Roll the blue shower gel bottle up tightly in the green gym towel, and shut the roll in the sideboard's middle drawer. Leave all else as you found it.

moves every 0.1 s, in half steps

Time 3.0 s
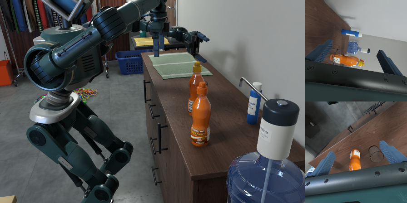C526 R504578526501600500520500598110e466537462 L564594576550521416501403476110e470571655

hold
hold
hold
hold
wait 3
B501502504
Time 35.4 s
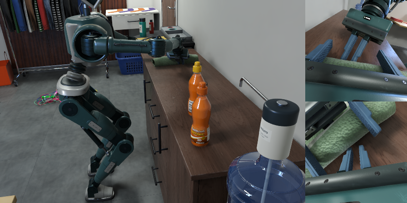C526 R541637667520577561595500468016e502584565 L538627664516512402401500484110e454617723

R496500516 L486500591478500497500
R495502530 L482500615482498497500
R495502544 L482504619
R492502553 L482508615
R492502555 L485504601
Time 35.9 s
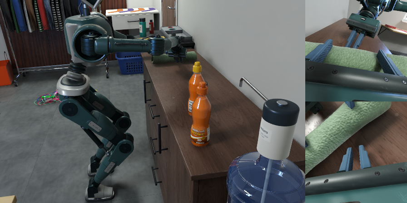C526 R539638677520577560595500469016e501584573 L533626692516501401401500484110e452615727

R493502545 L491480557506500501500
R495500534 L499456508512500502500e488474528
R497498518 L506456462514500502500
R499498506 L509480439514500502500
R500500502 L512510425512500502500
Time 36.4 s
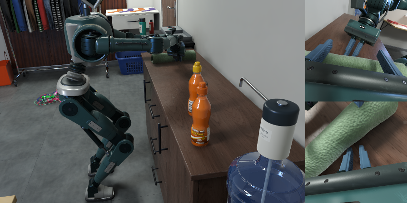C526 R538638683520577560595500468016e500585580 L534619687516512402401500484110e451611731

L512530425508500501500
L507544455
L501544494498500500500
R498500502500502500500 L494524538486500498500
R495500505502504498500 L489500569476500496500
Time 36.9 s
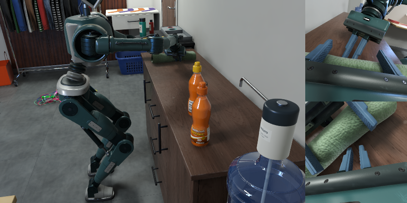C526 R538637683521577560595500468016e500584580 L535626684516507402401500484110e452615727

R486500514507510497500 L487498587482500497500
R476504523509516495500 L486504591498500500500
R467502531511520494500e498482514 L486506589522500503500
R462502535513522494500e497486522 L487506585545500507500
R458502534513524494500 L488510579569500511500e485434548
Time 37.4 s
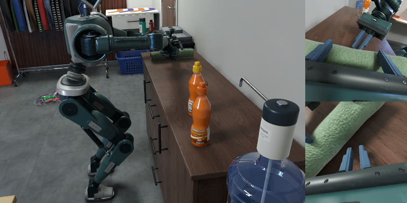C526 R530638690534570563588499453016e499581583 L531625706515523404401500484110e453608731

R461500532513522494500 L490512567577500512500e481432546
R476498523509514495500 L495510544553498508500
R493500509504506499500 L499508520
hold
hold
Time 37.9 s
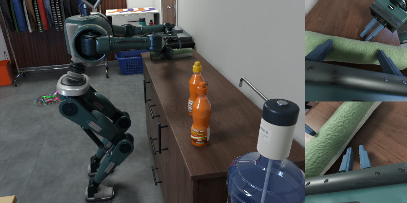C526 R525638694541565564584499446016e498584586 L530626713514551415401500484110e451599737

L500502500502500500500
R500502502 L500500502502502498497
R490502511502506498500 L497482506511514494500
R479502521507512495500 L494464511520532487500
R479498519507510495500 L493464503532550477500
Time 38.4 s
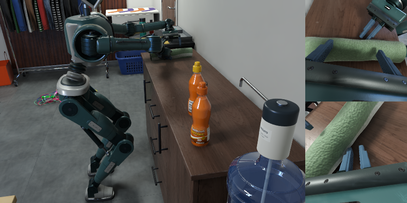C526 R523638696545563563582499442016e498586588 L529623714507557418400506495107e454595736

L495480493541562472500
L496492487545568469500
L498496490546570467500
L500496490546570467500
L504494488545570469500e509470493
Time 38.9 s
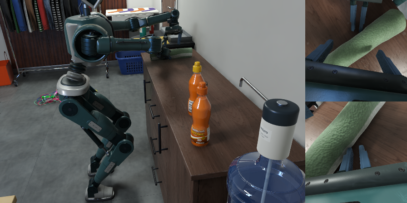C526 R522638697547562563581499441016e497586589 L529620711486588455426522564107e462586731

L505498491545570469500
L505504495546570467500
L506518499543568468500
L508530503541564472500
L506524503525540482500
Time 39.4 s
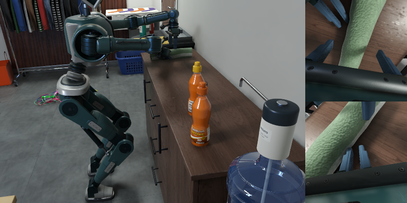C526 R522638697547562563581499441016e497586589 L530623711499600499482501598107e461583732

L502510502509516491500
hold
hold
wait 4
R498500500
hold
